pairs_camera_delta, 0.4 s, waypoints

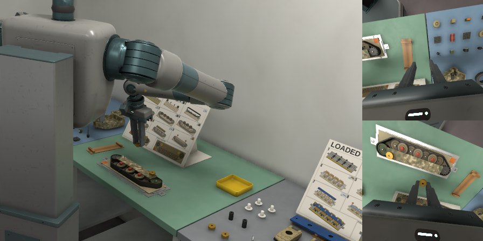R -175 90 1854, 2 88 47, -80 -27 54, 23. L -381 -13 2058, -8 93 35, -70 -30 65, 44. Base. Camera 1658, 8 -93 -35

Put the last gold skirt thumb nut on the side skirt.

R: position x=-64 y=+17 z=+17 rotation rx=+0.2 ry=-0.1 rz=+0.2 grip=-23 | L: position x=-1 y=+0 z=+0 | base forward=+0 left=+0 turn_left=+0.0
